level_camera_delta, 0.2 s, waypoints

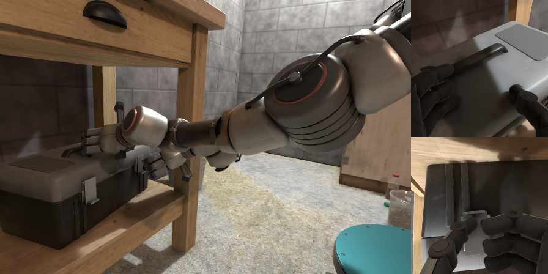R -180 275 747, -85 50 19, -22 0 -98, 6, tips 0 -12 151, 23 11 109, 0 11 108, -23 11 109. L -282 186 650, -67 41 63, 74 22 64, 71, tips 0 48 145, 23 -41 147, 0 -41 147, -23 -36 146. Base. Camera 389, 1 21 98, 100 -6 0

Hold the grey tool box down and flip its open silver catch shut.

R522494496500501498505t500494502i500500500m500500500r500500500 L506488498498500499495t500496501i500504500m500504500r500502500 B500500500
